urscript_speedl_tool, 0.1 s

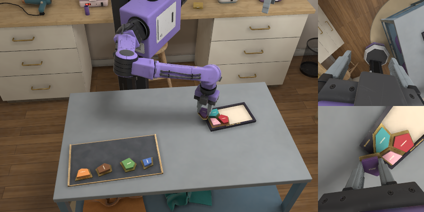R 202 1015 968, -1 100 1, 90 1 -44, 35. L 524 738 1396, 0 100 0, -51 0 -86, 94. Base. Camera 1078, 0 71 70, 100 0 0

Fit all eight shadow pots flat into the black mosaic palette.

speedl(in_tool([0.121, 0.166, 0.009, 0.00, -0.01, -1.25]), a=5) # right
rq_move(178) # right
speedl(in_tool([0.000, 0.000, 0.000, 0.00, 0.00, 0.00]), a=5) # left
rq_move(0) # left
set_base([0.000, 0.000, 0.00])
